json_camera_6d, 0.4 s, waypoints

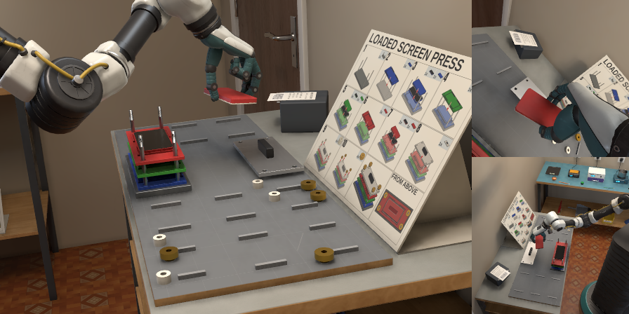R -10 -126 1331, -1 96 27, 89 -11 43, 51, tips 14 14 124, 24 80 125, 6 80 125, -10 43 56, -22 42 51. Base. Camera 1327, -7 -95 -32
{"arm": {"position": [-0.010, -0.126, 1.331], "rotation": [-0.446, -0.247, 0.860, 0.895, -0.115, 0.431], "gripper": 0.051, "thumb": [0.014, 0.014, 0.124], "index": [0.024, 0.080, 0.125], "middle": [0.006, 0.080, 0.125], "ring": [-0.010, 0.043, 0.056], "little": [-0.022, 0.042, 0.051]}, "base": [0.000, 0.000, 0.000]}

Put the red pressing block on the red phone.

{"arm": {"position": [-0.112, -0.113, 1.313], "rotation": [-0.315, -0.279, 0.907, 0.947, -0.159, 0.280], "gripper": 0.036, "thumb": [0.016, 0.029, 0.122], "index": [0.023, 0.072, 0.124], "middle": [0.006, 0.072, 0.123], "ring": [-0.011, 0.042, 0.056], "little": [-0.021, 0.041, 0.052]}, "base": [0.000, 0.000, 0.000]}
